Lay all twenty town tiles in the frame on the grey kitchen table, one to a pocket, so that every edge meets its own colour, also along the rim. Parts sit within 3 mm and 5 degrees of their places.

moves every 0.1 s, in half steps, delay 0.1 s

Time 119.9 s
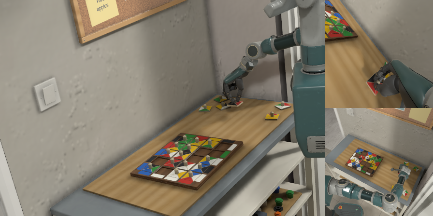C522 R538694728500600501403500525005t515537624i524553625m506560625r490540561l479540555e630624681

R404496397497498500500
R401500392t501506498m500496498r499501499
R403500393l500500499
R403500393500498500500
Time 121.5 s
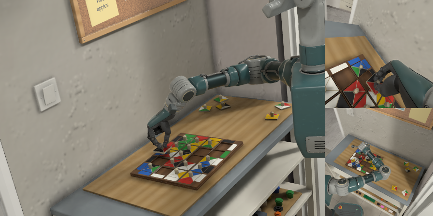C522 R463696647501600500403501523004t515537624i524553625m506559625r490542558l478541553e559653683

R489528483
R497516492
R500506497
hold
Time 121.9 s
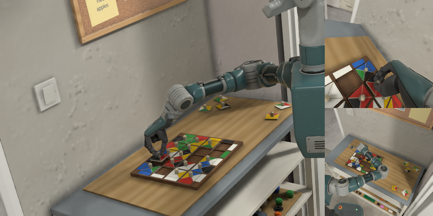C522 R461700645500600500403500523004t515537624i524553625m506559625r490542558l478541553e558655682

hold
hold
R502504499
R500512497500498500500
R500516497
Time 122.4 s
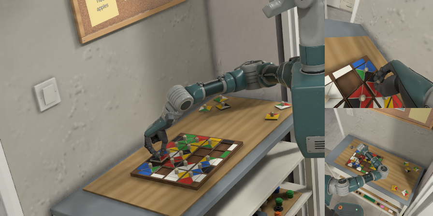C522 R461701645500600500403500523004t515537624i524553625m506559625r490542558l478541553e558655682

R502516499
R502510499
R502506499
hold
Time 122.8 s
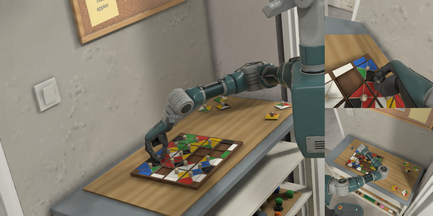C522 R461704645500600500402500522004t515537624i524553625m506559625r490542558l478541553e558657682

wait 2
Rt500503499i500499500m500498499
R502500496t500501500i500501500m500499500
Rt500499500m500501500
R500498497t500498500i500502500m500502500
R502484499500502500500t500498500i500502500m500503500
R504466505500504500500t500497500i500503500m500503500
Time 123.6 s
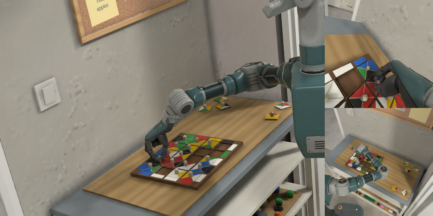C522 R461703645500600500403500522009t515535624i524555625m506561625r490542558l478541553e558656682

R512458521501510502500t500492500i500512500m500508500r500500502l500499502
R522464541500518500500t500492500i500512500r500500503l501498503
R533476568500526500500m500504500r500500504l500499502
R543486591500532500500t500497500r500500503l500500502e554474524
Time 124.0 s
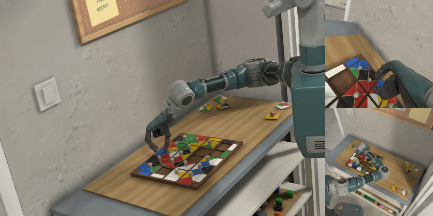C522 R464696653500600500406500534026t515527624i524567625m506569625r490542561l478540555e563653685

R552494609500538500500l500500502
R557496618500540500500r500500502
R557500621502540499500r500500502l500500502
R555498622502540499500
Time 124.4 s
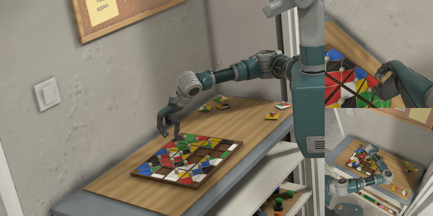C522 R474696674500600499417500555027t515526624i524568625m506568625r490542563l478540557e573649688

R557498621500540500500r500499501l501500502
R557496621500540500500r500499501
R557498621502538499500
R557498621503538500500r500499501l500499501
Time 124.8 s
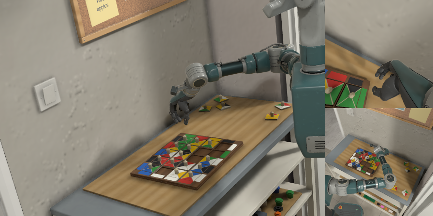C522 R485696700500600499436501577027t515526624i524568625m506568625r490541565l479540559e585646690

R557498621501540502500
R557498621500540500500e517484502
R557496621502540499500
R555496619503540500500
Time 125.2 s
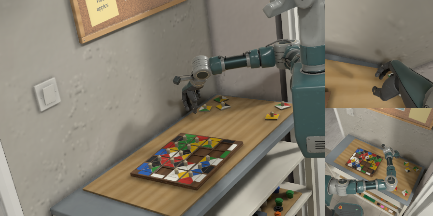C522 R496696726500600499460501591027t515526624i524568625m506568625r490540566l478539560e590643691

R551500610503536500500
R545502597501532502500
R536506576500526500500
R528510555502520499500
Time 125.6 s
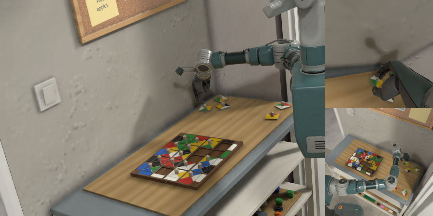C522 R506696749499600499484501599027t515526624i524568625m506568625r490540566l478539560e589643691

R516514533503512500500
R508514514
R505508503
hold
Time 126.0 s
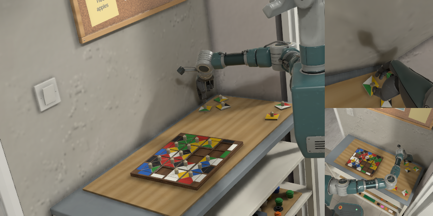C522 R509700755500600500491500600027t515526624i524568625m506568625r490540566l478539560e587644691

hold
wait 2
R500512497t500505500i500497500m500495500
R500526497
R502530496i500496500m500495500
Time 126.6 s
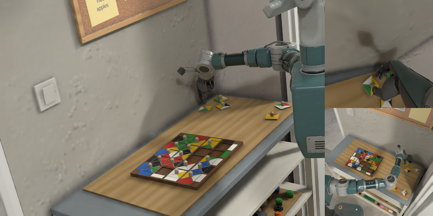C522 R509702755500600500491500600023t515528624i524566625m506566625r490540566l478539560e586645691

R502524496t500504500i500496500m500495500
R502514496t500503500m500495500
Rt500504500i500496500m500495500
Rt500504500i500496500m500495500
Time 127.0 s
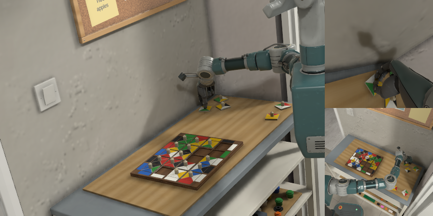C522 R509706755500600500491500600013t515533624i524562625m506560625r490540566l478539560e586646690

R500498497t500504500i500496500m500495500
Rt500504500i500496500m500495500
Rt500499500i500496500m500499500
R502494496t500504499i499499500m500499499l501500499
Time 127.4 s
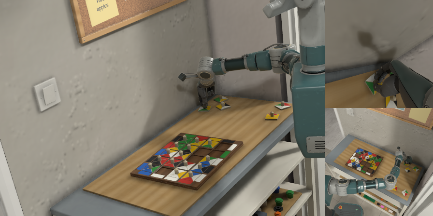C522 R509706755500600500491500600007t515535625i524558625m506556626r490540566l478539560e586646690

R502480496t501508497i499499499m500497498r500500497l501500497
R501460492500498500500i499500499m500498498
R498448471500486500500t500506498i499498499m500497499r500500497l501500497
R498446448500468500500t500504499i499496499r500500497
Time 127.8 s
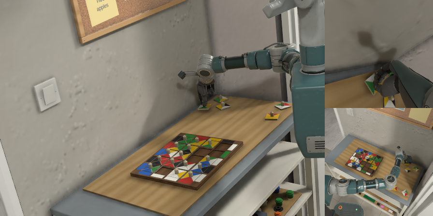C522 R509701754500600500489500599006t516537624i524559625m507556625r490540563l479539557e588644691

R495454422500444500500l500501498
R492466402500424500500t500505499r500501498
R489482382500408500500t500507499r500501498l500501498
R486494371500398500500t500508498m499497499r500501498
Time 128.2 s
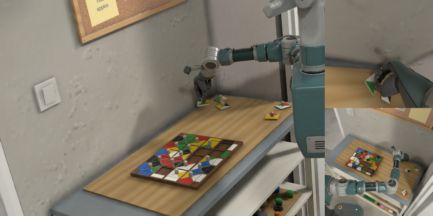C522 R508694741500600500456500590006t515536624i524558625m507555625r490540561l479540555e599639691

R486500366500394500500i499496499r500501498l500501498
R486500366500394500500
R486498366498392501500r500501498
R485500367498392501500
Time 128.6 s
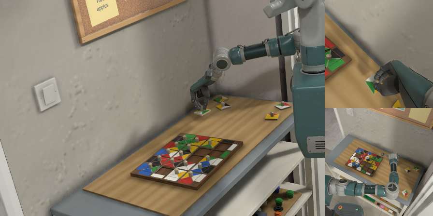C522 R505693714501600501407500537005t515537624i524559626m506554625r490541559l478541553e609634689

R484500366498392501500
R484500363499392498500
R485498364499392498500
R485500367497394500500e426532510
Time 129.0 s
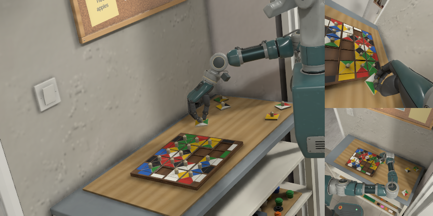C522 R502693684501600501412501453005t515537624i524559626m506554625r490542558l478541553e602638690

R485502377498400501500e420536504
R488504390498410501500e416538500
R492518412499428498500e426534497
R494524434499448498500t499505498
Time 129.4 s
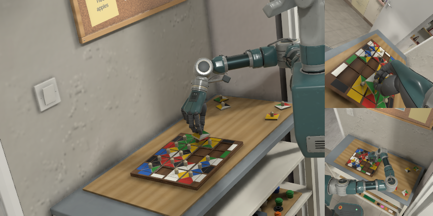C522 R500693662499600501454500411005t515537624i524559626m506554625r490542558l478541553e590643691

R498528458499470498500t499503499m501498499r499500501
R500526477500486500500l500500501
R501518492t500504499
R500506497500498500500t500505499r500500501
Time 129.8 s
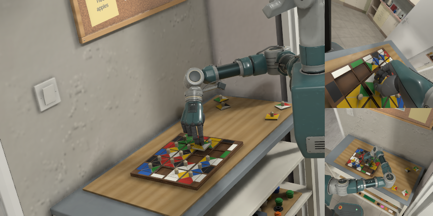C522 R499700653500600500479500402005t514536624i523558626m507554625r490542558l478541553e581648690

R500500497
hold
Rt501506498i500497499
hold
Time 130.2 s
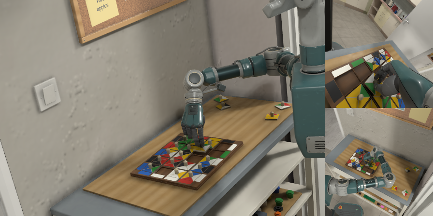C522 R499700653500600500480500402006t514536625i523558626m507554625r490542559l478541554e581648690

hold
R502504499500514500500t501506498m499498499
R500512497500524500500i499496498r500500499
R502516496500520500500l501500499
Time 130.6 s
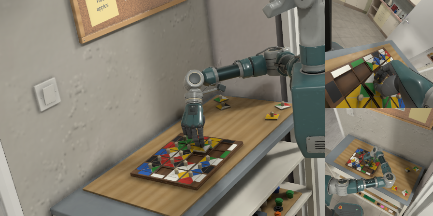C522 R499701653500600500474500403005t515536624i524558626m506554625r490542559l478541554e583648690

R503516498
R502510499t501505499i499496499m500499500
R500506497
Rr500500501l500500501
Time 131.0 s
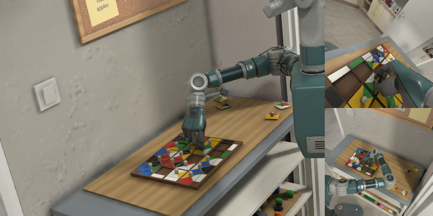C522 R499704653500600500468500405005t515536624i524559625m506554625r490542558l479541553e584648690

hold
hold
R502500499t500502499i500498499
Rt500500499i500499500m500501500r500500499l500500499
Rt500499500i500501500
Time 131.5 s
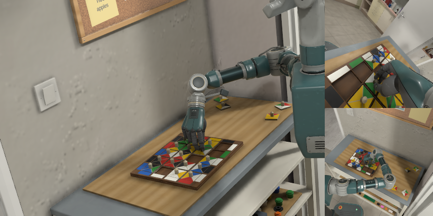C522 R499704653500600500468500405006t514535624i524558625m506554625r490542559l478541554e584648690

R502498499t500499500i500502500m500502500
R502484499501504502500t500498500i500503500m500503500
R502468503501508502500t500497500i500503500m500503500
R507460522500520500500t500492500i500508500m500511500r500500502l501499502
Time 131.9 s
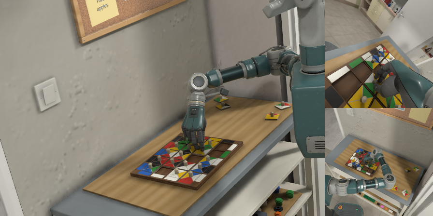C522 R499701653500600500466500406011t514533624i524561625m506557625r490542558l478541553e585647690

R513464546500536500500t501492500m500511500r500498503l501499504
R522476577500554500500r500497504
R529488602500566500500i499502500r500498503l500500503
R532494622500574500500r500500502
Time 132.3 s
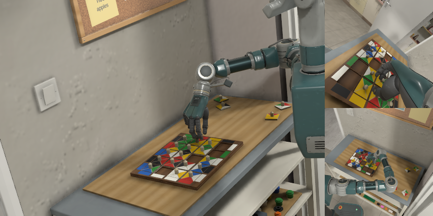C522 R502696665500600500441500419027t515526624i524568625m506568625r490539562l479540556e593643691

R535496632501578502500r500500502l500500502
R536498637501580502500r500500502
R535498635501580502500r500500502
R535498635500580500500l501500501
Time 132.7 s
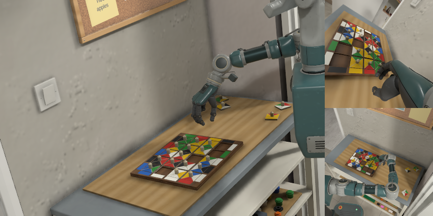C522 R509696693500600500407500464028t515525624i523568625m506568625r490539564l478540559e609634689

R536498634502580499500r500501501
R536498634502582499500r500501501
R535496635503582500500
R535496635501580502500l500499500
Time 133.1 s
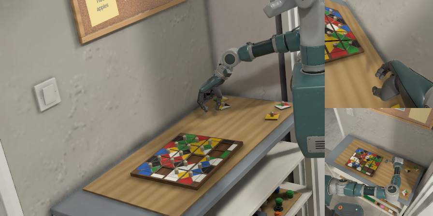C522 R516696725500600499404500528028t515525624i523568625m506568625r490540566l479540559e614629688

R535498635501580502500
R534500634502580499500
R532500632502580499500
R531500623502574499500
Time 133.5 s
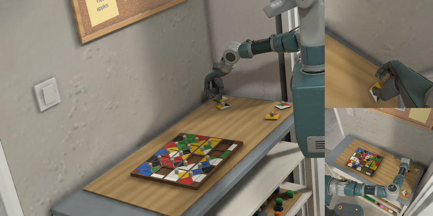C522 R522696750500600499429500571028t515525624i523568625m506568625r490540566l479539559e611632689

R528502607502566499500e431540513
R523510584502554499500
R514512560502540499500
R509518534502524499500
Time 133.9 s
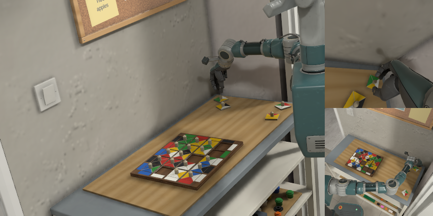C522 R527697772499600499467500594028t515525624i523568625m506568625r490540566l479539559e599639691

R504514515502512499500
R502508503
hold
hold
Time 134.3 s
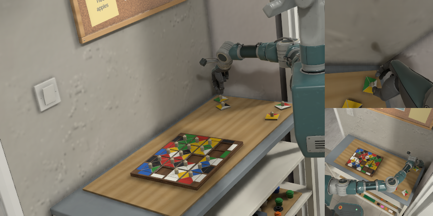C522 R528700776500600500474500597028t515525624i523568625m506568625r490540566l479539559e593642691

hold
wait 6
R501510494t500504500i500495500m500495500
R501524494
R501530494t500504500i500495500m500495500
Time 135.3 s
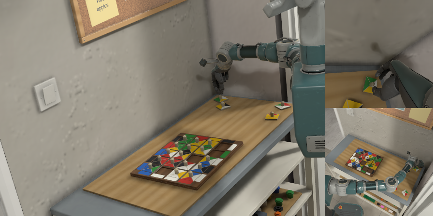C522 R528702776500600500474500597024t515527624i523566625m506566626r490540566l479539559e592643691

R502526496t500504500i500495500m500495500
R502514496i500495500m500495500
R502506496t500503500i500495500m500495500
Rt500504500i500495500m500494500
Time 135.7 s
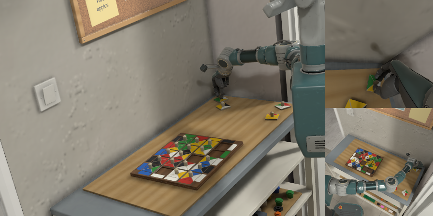C522 R528707775500600500474500597013t515531624i523560625m506560626r490540566l479539559e592644691

Ri500495500m500495500
Rt500504500i500495500m500494500
Rt500499500i500496500m500500499
R502494496t500505499i500498499m500498498r500500499
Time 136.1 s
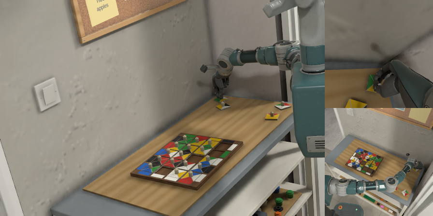C522 R528707775500600500474500597007t515533625i524555626m506555626r490540566l479539559e592644691

R501478494t500509497i499498498m500497497r500500497l500500498
R501458489500498500500t500508498i499499499m500497499l501500497
R499446470500492500500i499498499r500500497
R495446448500482500500t500505499i500497499r500500497l501501497
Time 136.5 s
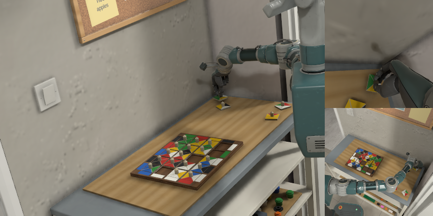C522 R528703775500600500474500597006t515534624i524556625m506555625r490540564l479539558e593643691

R490454422500470500500i500496499m500496499
R486466401500458500500t500506499r500501498
R485482380500448500500t501507498i499496499m500496498r500501498l500501498
R483494368498442501500t501508498m500496498
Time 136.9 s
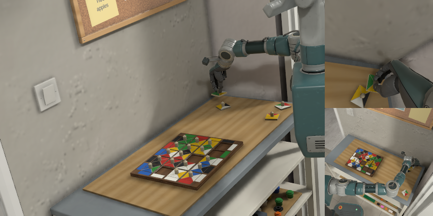C522 R526693758501600501451499587006t515534625i524555626m506555626r490540561l479540555e610633689

R482500364498440501500r499501498
R481500365497440500500l500501499
R481500365497440500500r499501498
R480500364498440501500
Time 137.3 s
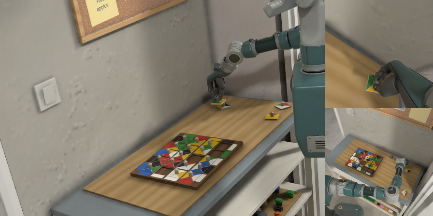C522 R522693731500600501420500560005t516534625i524555626m506555626r490541559l479541553e619625686

R481500365500440500500e521492491
R481500365500440500500e512504496
R480500364497440500500e504506499
R480500364497440500500
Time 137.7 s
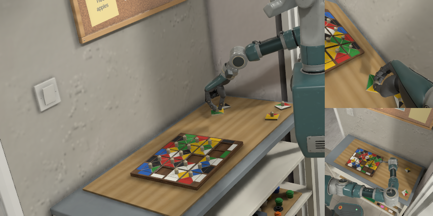C522 R518693703500600501402500521005t516534625i524555626m506555626r490542558l478541553e622624684

R480502364497440500500
R478500365498440501500
R480500364500440500500
R482500367500440500500
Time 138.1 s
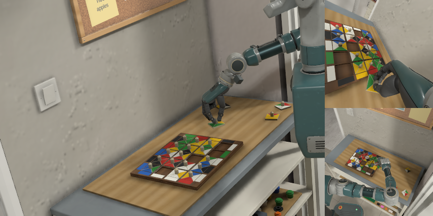C522 R515693676500600500402500479005t516534625i524555626m506555626r490542558l478541553e618627686

R482500377498444501500
R483504391498450501500
R488514413499462498500
R492524435499472498500
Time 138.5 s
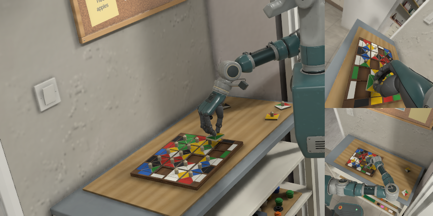C522 R512693654499600500415500447005t516534625i524555626m506555626r490542558l478541553e610633689

R496530460500484500500
R500526477498492501500
R500516490
R500508497
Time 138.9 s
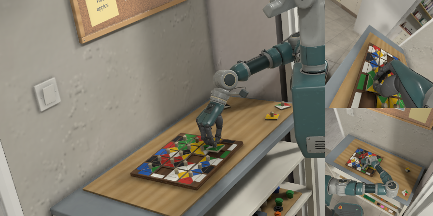C522 R511699645500600500424500435005t516534625i524555626m506555626r490542558l478541553e604638690

hold
hold
hold
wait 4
R502506499502498499500
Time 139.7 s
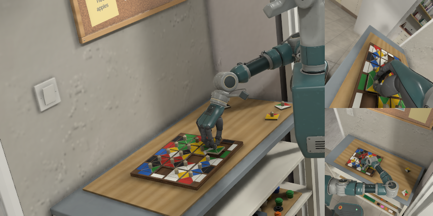C522 R511700645500600499424499435005t516534625i524555626m506555626r490542558l478541553e604638690

R503512498
R502516496
R502514496
R500510497
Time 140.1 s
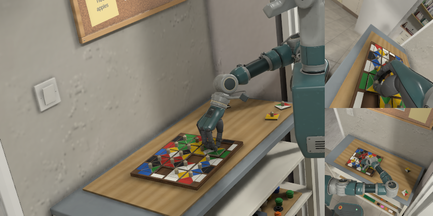C522 R511703645500600500424500435005t516534625i524555626m506555626r490542558l478541553e603639690

R500506497
hold
hold
hold
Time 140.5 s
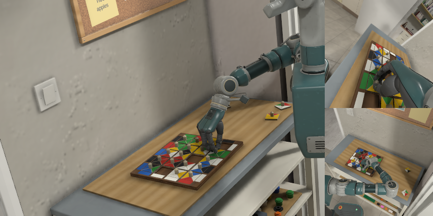C522 R511704645500600500424500435005t516535625i524555626m506555626r490542558l478541553e603639690

Rt500504499i499498500m500498500
R500500497t500501500i500499500m500499500
Rt500499500i500501500m500501500
R500498497t500498500i500502500m500502500
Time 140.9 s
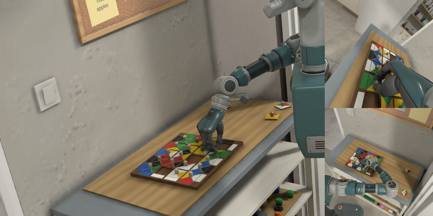C522 R511704645500600500424500435007t516533625i524556626m507555626r490542558l478541553e603639690

R503484498501502502500t500498500i500503500m500503500
R506468501501506502500t500497500i500503500m500503500
R518462514500516500500t500493499i500509499m500510499r500500502l500499502
R533466530500526500500t500493499i500510499m500511499l500498503
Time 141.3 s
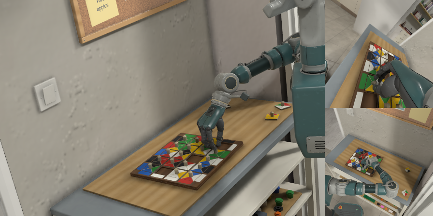C522 R512699646500600500421500439015t516530625i524560626m507560626r490542558l478541553e606636690

R554476552500540500500t499495500r500499506l500499502
R571488569500550500500l501498503e603428463
R585496583500556500500r500499505l501499503
R590496589500560500500r500500502l501499503
